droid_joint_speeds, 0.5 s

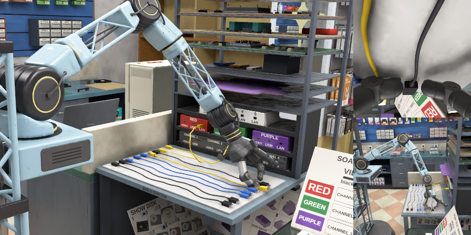R joints -14 61 -31 96 -15 14 4, 806 -232 18, 22 -50 -84, 97 22 12, 22, tips 0 -24 158, 30 124 157, 0 22 160, -30 123 158. Torso joints 630. Base. Camera -443 -998 579, 71 67 -23, 69 -72 3

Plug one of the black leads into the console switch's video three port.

[0.02, 0.01, 0.01, -0.02, 0.00, 0.00, -0.01, 0.87, 0.000, 0.005, 0.001, 0.000, 0.000, 0.000, 0.000, -0.004, 0.000, 0.000, 0.000, 0.000, 0.000, 0.000, 0.000, 0.000]
